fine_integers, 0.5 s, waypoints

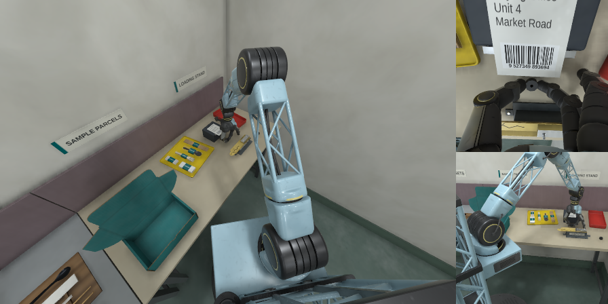R 778 75 36, 0 0 -100, 71 -71 0, 19, tips 0 -23 175, 30 95 176, 0 19 178, -30 95 176. Camera 15 192 819, 63 -10 -77, -15 -99 0
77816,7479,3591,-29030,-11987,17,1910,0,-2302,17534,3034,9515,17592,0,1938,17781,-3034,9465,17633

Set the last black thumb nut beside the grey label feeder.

77890,7460,2324,-29021,-12014,-53,464,0,-1850,17435,3034,9946,17398,0,1241,17582,-3034,9944,17424
